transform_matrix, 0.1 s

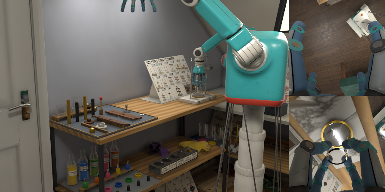R 377 -638 965, 0 -1 -100, 13 99 -1, 30, tips 0 -21 122, 21 0 123, 0 23 123, -22 0 123. L 502 240 1465, 0 0 -100, 0 -100 0, 126, tips 0 73 123, 73 0 123, 0 -73 123, -73 0 123. Base. Camera -40 1836 1493, 30 -92 -24, -95 -31 0
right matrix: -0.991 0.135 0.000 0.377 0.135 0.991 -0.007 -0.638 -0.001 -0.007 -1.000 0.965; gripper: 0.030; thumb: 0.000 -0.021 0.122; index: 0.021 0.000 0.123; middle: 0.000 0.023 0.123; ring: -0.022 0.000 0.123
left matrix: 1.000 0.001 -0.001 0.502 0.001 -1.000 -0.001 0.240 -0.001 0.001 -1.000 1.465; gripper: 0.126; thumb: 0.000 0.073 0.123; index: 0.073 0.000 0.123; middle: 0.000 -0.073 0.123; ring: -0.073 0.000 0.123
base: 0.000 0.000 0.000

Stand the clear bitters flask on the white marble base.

right matrix: -0.991 0.134 0.000 0.377 0.134 0.991 -0.007 -0.637 -0.001 -0.007 -1.000 0.965; gripper: 0.015; thumb: 0.000 -0.012 0.118; index: 0.013 0.002 0.119; middle: -0.001 0.012 0.119; ring: -0.012 0.002 0.119
left matrix: 1.000 0.001 0.000 0.502 0.001 -1.000 -0.001 0.240 0.000 0.001 -1.000 1.465
base: 0.000 0.000 0.001
